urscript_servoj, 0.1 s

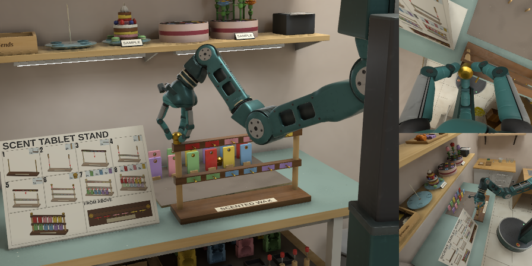R joints -38 57 77 37 -100 138, 492 418 255, 5 12 -99, 12 -99 -11, 26, tips 0 -21 152, 19 11 153, -18 10 152. Torso joints 623. Base. Camera -907 457 667, 96 -7 -28, -8 -100 -3
servoj([-0.6640, 0.9944, 1.3396, 0.6499, -1.7441, 2.4057])
rq_move(211)
set_thumb([0.000, -0.021, 0.152])
set_index([0.019, 0.011, 0.153])
set_middle([-0.018, 0.010, 0.152])
set_torso([0.623])
set_base([0.000, 0.000, 0.0000])

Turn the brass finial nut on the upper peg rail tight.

servoj([-0.7272, 0.9323, 1.4903, 0.3619, -1.6660, 2.7131])
rq_move(237)
set_thumb([0.000, -0.014, 0.149])
set_index([0.008, 0.004, 0.148])
set_middle([-0.009, 0.005, 0.148])
set_base([0.000, 0.000, -0.0004])
